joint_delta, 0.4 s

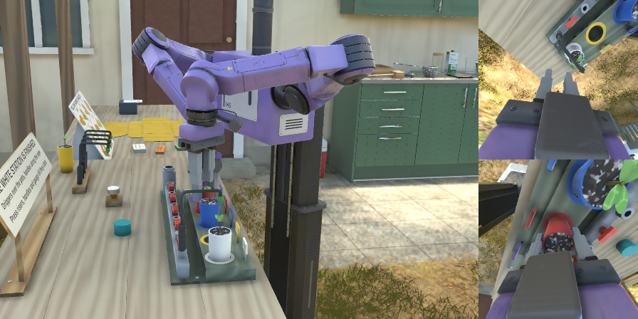R joints 113 -7 59 109 -58 -61 13, 297 85 91, 0 0 -100, 95 31 0, 55. L joints 152 62 26 105 -39 -95 -20, 474 377 258, 0 0 -100, -96 -27 0, 26. Torso joints 836. Base. Camera 1025 1349 626, -53 -80 -28, -84 55 2

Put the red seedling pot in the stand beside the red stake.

R499499500498501499498515 L500500500499500500499500
